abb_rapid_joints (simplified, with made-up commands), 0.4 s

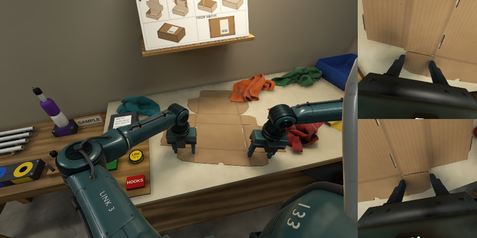R joints 85 43 -99 116 81 -77 92, 393 -136 14, 2 6 -100, -31 -95 -6, 63. L joints 90 36 -104 93 92 -73 39, 485 147 15, -1 -7 -100, -31 -95 7, 63. Torso joints 321. Base. Camera 83 212 600, 71 -9 -70, -20 -98 -7
T_ROB_R: MoveAbsJ [85.2,43.0,-98.9,116.1,81.4,-77.3,92.1], v10, fine, tool0;
T_ROB_R: g_MoveTo 62.8;
T_ROB_L: MoveAbsJ [90.4,36.0,-104.0,93.2,92.1,-73.3,38.7], v10, fine, tool0;
T_ROB_L: g_MoveTo 62.9;
Set_torso [321.4];
Set_base [0.0,0.0,0.0];

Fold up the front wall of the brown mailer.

T_ROB_R: MoveAbsJ [86.6,38.6,-98.6,114.7,83.0,-80.8,94.4], v50, fine, tool0;
T_ROB_R: g_MoveTo 61.8;
T_ROB_L: MoveAbsJ [92.1,36.3,-104.8,96.1,90.5,-75.3,42.1], v30, fine, tool0;
T_ROB_L: g_MoveTo 61.8;
